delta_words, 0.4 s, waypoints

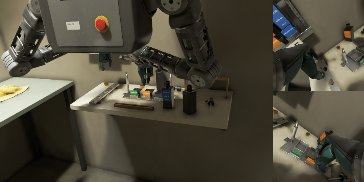R 3 441 1191, 0 100 -1, 40 1 92, 18, tips 15 31 125, 24 64 126, 6 65 126, -10 40 66. L -209 371 1315, 4 100 0, -48 2 -88, 33, tips 15 -14 124, 15 -81 125, 6 -44 75, -10 -40 66. Base. Camera 545, -4 38 92, 100 10 0

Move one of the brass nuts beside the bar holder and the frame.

R up 8 tipaway 0 close 2t500500500i500498500m500498499r500500500 L left 33 down 39 away 24 ccw 17 tipright 3 close 12t501489498i501515498m500500498r500499500 B500500500
